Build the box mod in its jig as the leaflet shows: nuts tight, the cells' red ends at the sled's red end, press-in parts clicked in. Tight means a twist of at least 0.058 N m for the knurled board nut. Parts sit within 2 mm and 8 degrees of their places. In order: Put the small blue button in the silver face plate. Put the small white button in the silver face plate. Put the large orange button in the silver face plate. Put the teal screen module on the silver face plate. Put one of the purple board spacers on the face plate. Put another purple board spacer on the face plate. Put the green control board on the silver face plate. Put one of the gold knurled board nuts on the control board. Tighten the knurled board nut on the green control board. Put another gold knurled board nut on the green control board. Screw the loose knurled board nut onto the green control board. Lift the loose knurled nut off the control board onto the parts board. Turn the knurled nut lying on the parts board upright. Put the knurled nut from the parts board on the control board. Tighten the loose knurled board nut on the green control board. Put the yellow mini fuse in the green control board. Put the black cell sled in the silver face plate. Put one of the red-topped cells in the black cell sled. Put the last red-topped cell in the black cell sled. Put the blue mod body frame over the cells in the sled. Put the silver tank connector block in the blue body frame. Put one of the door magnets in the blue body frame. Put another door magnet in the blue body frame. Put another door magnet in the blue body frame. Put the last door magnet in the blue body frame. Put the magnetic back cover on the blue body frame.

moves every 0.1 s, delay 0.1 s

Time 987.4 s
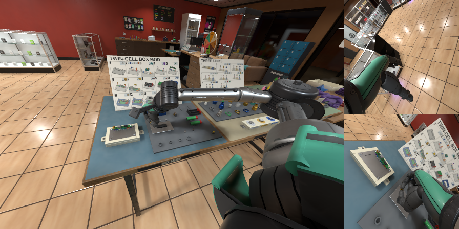C536 R485581345505599512433495574000t518536606i519556607m507545564r490542557l478542552e583530322 L365524246500600499595500470096t515512623i521394624m504394625r487393622l472396602e391525169 E460530

R522498497502481498500
R522499497502481498500
R522500497502480498500
R522499498502480498500
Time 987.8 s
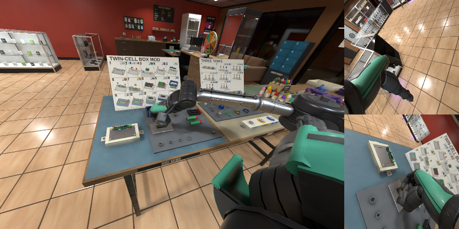C536 R494581344504599516415495552000t518536606i519556607m507545564r490542557l478542552e596535313 L366524246500600499595500470096t515512623i521394624m504394625r487393622l472396602e391525169 E460530

R522499498502480498500e519515475
R522500498502480499500
R522500498502480499500
R522500498502480499500
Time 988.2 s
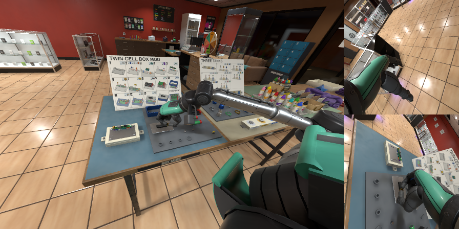C536 R504580343500598521403495522000t518536606i519556607m507545564r490542557l478542552e606542300 L366524246500600499595500470096t515512623i521394624m504394625r487393622l472396602e391525170 E460530

R522500498502480499500
R522500498502480499500
R522500498502480499500e506512485
R522501498503480500500
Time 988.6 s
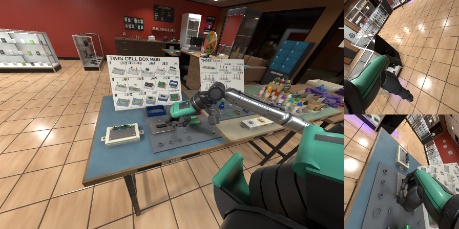C536 R513580342494597523400496493000t518536606i519556607m507545564r490542557l478542552e610546292 L366524246500600499595500470096t515512623i521394624m504394625r487393622l472396602e391525170 E460530

R522501498503480500500
R523502498502481500500
R522501498502481500500
R522501498502480500500
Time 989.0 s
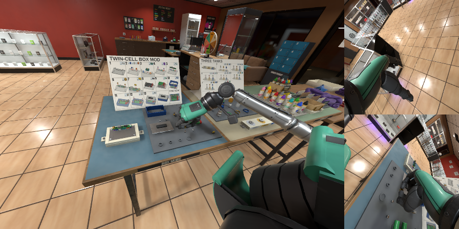C536 R521581342488596525405496469000t518536606i519556607m507545564r490542557l478542552e611549288 L365524246500600499595500470096t515512623i521394624m504394625r487393622l472396602e391525170 E460530

R522502498502480500500
R523502499502480501500e500506497
R523503499502480501500e499506499
R522503499502481501500
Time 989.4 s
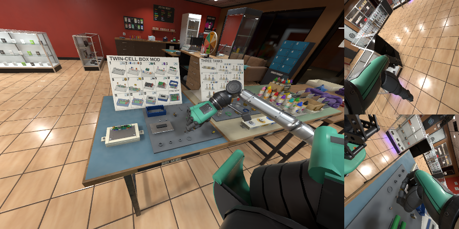C536 R530582341479595524418496444000t518536606i519556607m507545564r490542557l478542552e612551286 L365524246500600499595500470096t515512623i521394624m504394625r487393622l472396602e391525170 E460530

R519504499502483500500
R516505499502485500500
R512506499501489500500
R508505500500493500500
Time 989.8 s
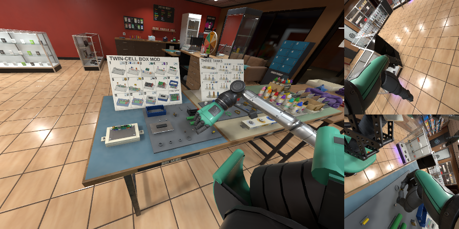C536 R537583341472594521433497426000t518536606i519556607m507545564r490542557l478542552e612552286 L366524246500600499595500470096t515512623i521394624m504394625r487393622l472396602e391525170 E460530

R504503500
R502501500500499500500
hold
hold
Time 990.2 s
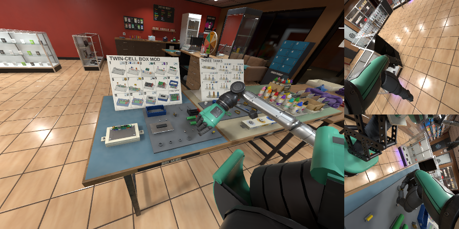C536 R539585341471594520436497423000t518536606i519556607m507545564r490542557l478542552e612552286 L366524246500600499595500470096t515512623i521394624m504394625r487393622l472396602e391525169 E460530

R500502499505500505500
R501504499509500510500
R502505498511501513500e502521472
R502505498511501514500
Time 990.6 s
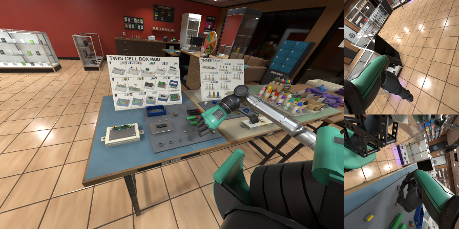C536 R539585341463589527437497423000t518536606i519556607m507545564r490542557l478542552e613554281 L366524246500600499595500470096t515512623i521394624m504394625r487393622l472396602e391525169 E460530

R501506498512500514500
R501506499512500514500
R501506499511500514500e497515474
R501506499511501513500e499507475
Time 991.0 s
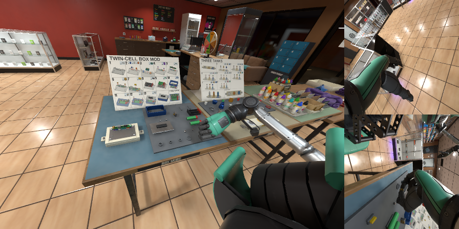C536 R539587341446574541437497423000t518536606i519556607m507545564r490542557l478542552e612563270 L366524246500600499595500470096t515512623i521394624m504394625r487393622l472396602e391525170 E460530

R501506499511501513500e499505476
R501506499511501513500e499504478
R501506499511500514500e498504480
R501507499511500514500e497505482
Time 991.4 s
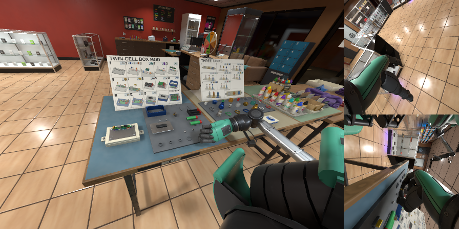C536 R539589341433552553436497423000t518536606i519556607m507545564r490542557l478542552e611566258 L365524246500600499595500470096t515512623i521394624m504394625r487393622l472396602e391525170 E460530

R501506499512501514500e496505484
R501506499511501512500e498502487
R501504500507500508500e500499494
hold
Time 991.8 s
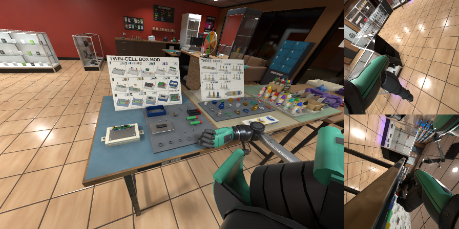C536 R539591341427532560436497423000t518536606i519556607m507545564r490542557l478542552e611567253 L365524246500600499595500470096t515512623i521394624m504394625r487393622l472396602e391525170 E460530

hold
hold
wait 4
R500501500
R500502500
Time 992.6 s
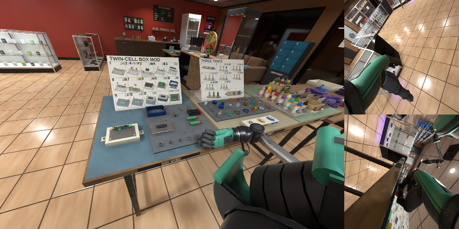C536 R539591341426532559437497423000t518536606i519556607m507545564r490542557l478542552e611567254 L365524246500600499595500470096t515512623i521394624m504394625r487393622l472396602e391525169 E460530

R500502500
R500502500
R500502500
R500502500
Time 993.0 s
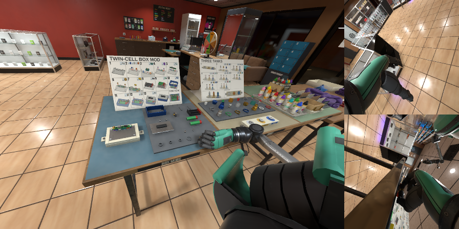C536 R539592341426532559437497423000t518536606i519556607m507545564r490542557l478542552e611567254 L365524246500600499595500470096t515512623i521394624m504394625r487393622l472396602e391525169 E460530

R500502500
R500503500
R501503500
hold
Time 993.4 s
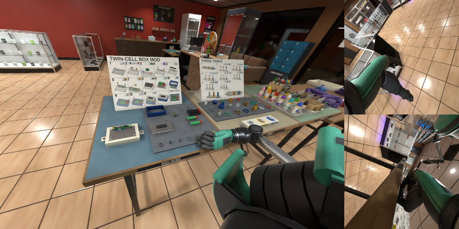C536 R539593341426532559437497423000t518536606i519556607m507545564r490542557l478542552e610567254 L365524246500600499595500470096t515512623i521394624m504394625r487393622l472396602e391525169 E460530

hold
hold
Rt501502500i500498499
Rt500501500i500499500
Rt500499500i500501500
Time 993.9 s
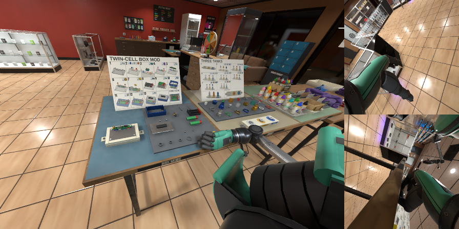C536 R539594341426532559437497423000t518535606i519556608m507545564r490542557l478542552e610568254 L365524246500600499595500470096t515512623i521394624m504394625r487393622l472396602e391525170 E460530

Rt500498500i500502500
Rt500497501i500503500
Rt500496501i500503500
Ri500503500
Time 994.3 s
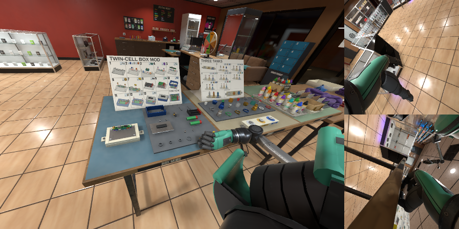C536 R539594341426532559437497423004t517533606i519558608m507545564r490542557l478542552e610568254 L365524246500600499595500470096t515512623i521394624m504394625r487393622l472396602e391525169 E460530

Rt501497500
Rt501498499
hold
hold
R500500500
Rt500501500
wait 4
Ri500499500
Rt501500500i500500499
R500497500i500500499
R500496500498500497500i500501500
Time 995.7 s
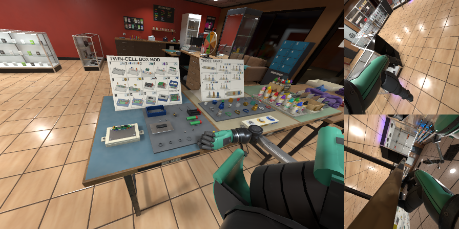C536 R539594341426532559437497423007t518531606i519560607m507545564r490542557l478542552e610568254 L365524246500600499595500470096t515512623i521394624m504394625r487393622l472396602e391525169 E460530

R500497500493500491500t500501500i500502501m500500502r500500501l500499501
R499498501489500487500i499502501m500499505r500500503l501498503
R499499501487500485500m500499507r500499503l500499502
R499499501487499485500m500499507r500499507l501499505
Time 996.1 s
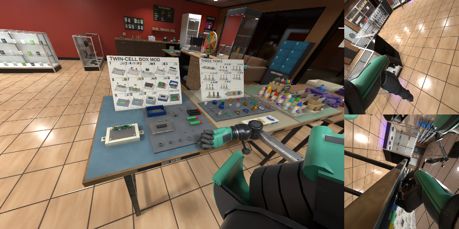C536 R539593341430545556436497423007t518531606i519562608m507545566r490541558l478541553e613562257 L365524246500600499595500470096t515512623i521394624m504394625r487393622l472396602e391525170 E460530

R500499501488499485500
R500499501488499485500m500500503l501499504
R500499500487500485500r500500502l500499502
R499499500487500485500
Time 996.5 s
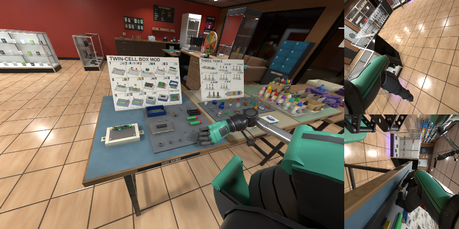C536 R539594341442568545437497423007t518531606i518563608m507544573r490540564l479539558e616552266 L365524246500600499595500470096t515512623i521394624m504394625r487393622l472396602e391525169 E460530

R499499501488499485500r500500501l500500501
R499499501488499485500
R500499501487500485500
R500499500487500485500
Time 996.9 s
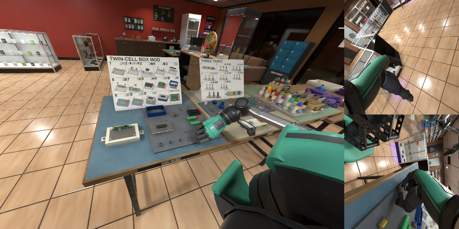C536 R539594340461588529437497423007t518531606i518563608m507544574r490540566l478539559e615543280 L365524246500600499595500470096t515512623i521394624m504394625r487393622l472396602e391525170 E460530

R500500501488499485500
R499500501488499485500
R499500501487499485500
R499499501487500485500
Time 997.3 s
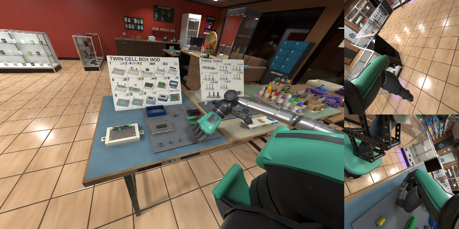C536 R540595340478597514437497423007t518531606i518563608m507544574r490540566l478539559e612540289 L365524246500600499595500470096t515512623i521394624m504394625r487393622l472396602e391525170 E460530

R499499500488500485500
R500499500488499485500
R500500500487499485500
R499500501490499488500
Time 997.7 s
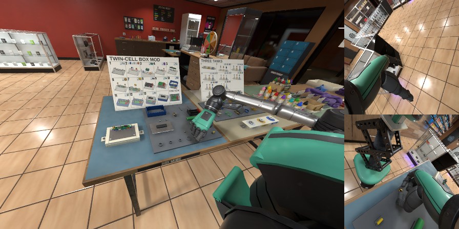C536 R541595340500600496437497423007t518531606i518563608m507544574r490540566l478539559e606537301 L365524246500600499595500470096t515512623i521394624m504394625r487393622l472396602e391525169 E460530

R499500501495500493500
hold
R501500499500500500500
hold
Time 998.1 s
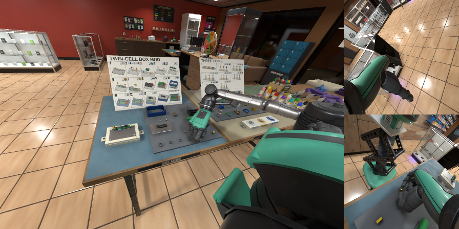C536 R541595339512598487437497423007t518531606i518563608m507544574r490540566l478539559e602537306 L366524246500600499595500470096t515512623i521394624m504394625r487393622l472396602e391525169 E460530

hold
hold
hold
R500499500
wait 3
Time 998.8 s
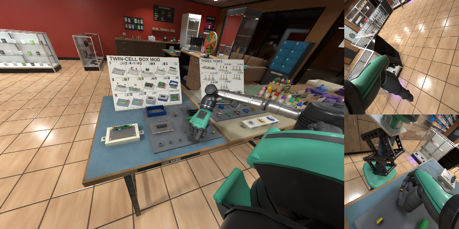C536 R541595339511599487437497423007t518531606i518563608m507544574r490540566l478539559e602537306 L365524246500600499595500470096t515512623i521394624m504394625r487393622l472396602e391525169 E460530

R500501500
R500502500
R499503500
R500503500
R500503500
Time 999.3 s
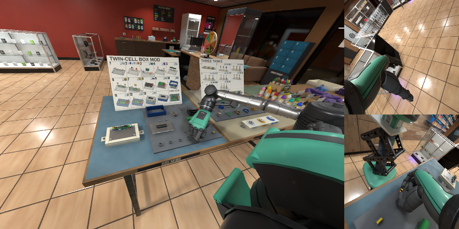C536 R541596339511599487437497423007t518531606i518563608m507544574r490540566l478539559e602537306 L365524246500600499595500470096t515512623i521394624m504394625r487393622l472396602e391525169 E460530

R500502500
R500502500
hold
hold
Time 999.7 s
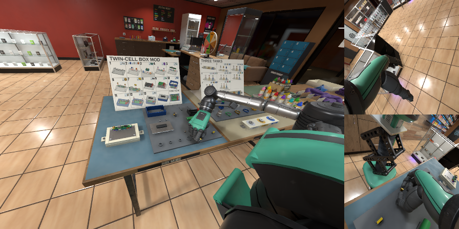C536 R541597340511599487437497423007t518532606i518563608m507544574r490540566l478539559e602537307 L365524246500600499595500470096t515512623i521394624m504394625r487393622l472396602e391525169 E460530

Rt499502501i500498500
Rt499504501i500495500
hold
Rt500504500i501495500
R499501499i501495500
Ri501495500
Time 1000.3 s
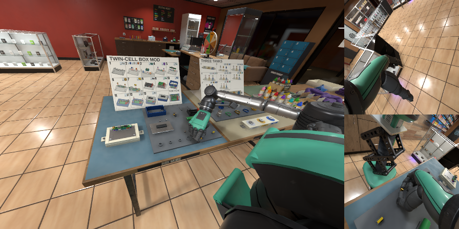C536 R541596340511599487437497423001t518535606i519557608m507544574r490540566l478539559e602537307 L365524246500600499595500470096t515512623i521394624m504394625r487393622l472396602e391525170 E460530

Rt500499499i500499499
Rt500501499i500498498m500500499r500500499l501500499
Rt500503498i500497497m500500497r500500497l501500497
Ri500497499
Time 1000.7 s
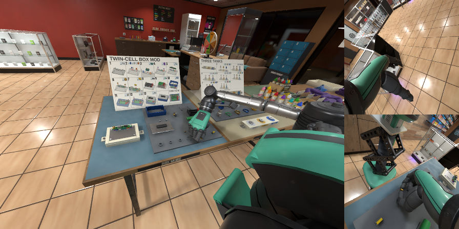C536 R541597339511599487437497423001t518534606i519555608m507544574r490540566l479539559e602537307 L365524246500600499595500470096t515512623i521394624m504394625r487393622l472396602e391525170 E460530

Rt500504499m500500497r500500497l501500497
Rm500500497r500500497l500500498
Ri501497498m500500497l500500498
Rt500503499m500500497r500500497l500501498
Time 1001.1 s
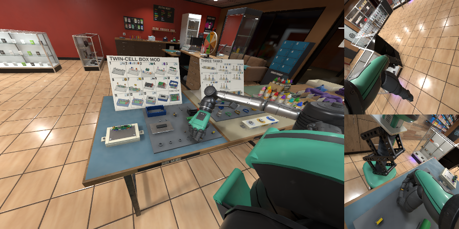C536 R541597339511599487437497423000t518535605i519555608m507544569r490540561l479539555e602537307 L365524246500600499595500470096t515512623i521394624m504394625r487393622l472396602e391525170 E460530

hold
Ri500497499m500500497r500501498
R500498500l500501499
R500495500500500501500
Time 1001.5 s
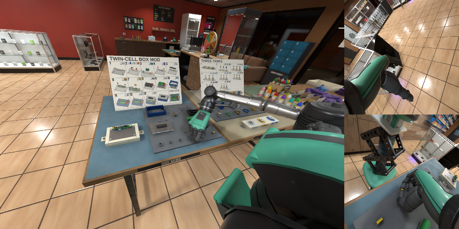C536 R541597339511599487437497423000t518535606i519555607m507544567r490540559l479540554e602537307 L365524246500600499595500470096t515512623i521394624m504394625r487393622l472396602e391525169 E460530

R500495500504500506500
R501497500510501511500
R501498499513501514500e518506475
R501499499513501515500
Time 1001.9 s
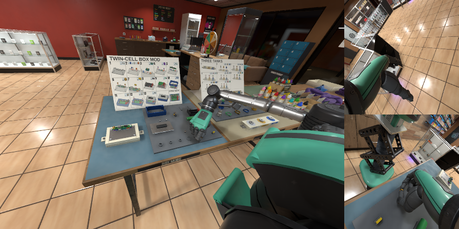C536 R540595340503600493437497423000t517535606i519555608m507544565r490541559l478541553e605537303 L365524246500600499595500470096t515512623i521394624m504394625r487393622l472396602e391525169 E460530

R500499499512500515500
R501500499512500515500
R500500499513501515500
R501500499513501515500
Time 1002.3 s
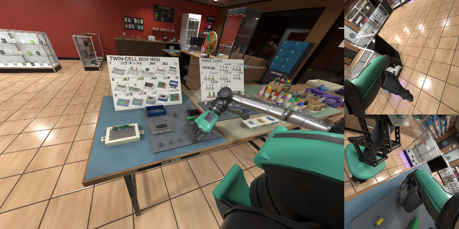C536 R540595340482598511437497422000t517535606i519555608m507544565r490541559l478541553e611539292 L365524246500600499595500470096t515512623i521394624m504394625r487393622l472396602e391525170 E460530

R501499499512500515500
R501499500512500516500e507515472
R500500500512501516500
R500500499513501515500
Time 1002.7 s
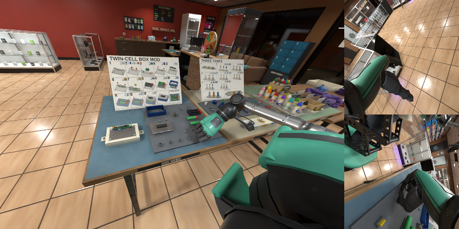C536 R539594341459586530437497423000t517535606i519555608m507544565r490541558l478541553e616545277 L365524246500600499595500470096t515512623i521394624m504394625r487393622l472396602e391525170 E460530

R501499499513501515500
R501499499512501515500
R500500499512500515500
R500501499513500515500
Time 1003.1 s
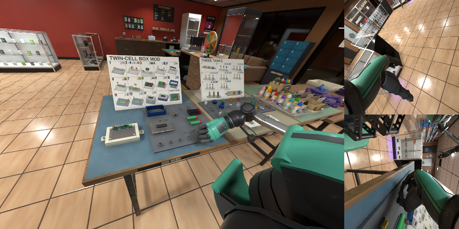C536 R539593341443569545436497423000t517535606i519555608m507544565r490541558l478541553e616551266 L366524246500600499595500470096t515512623i521394624m504394625r487393622l472396602e391525170 E460530

R500500500513501515500
R500500500512501515500i501496498r500501499
R500500499512500515500
R501500499512500514500
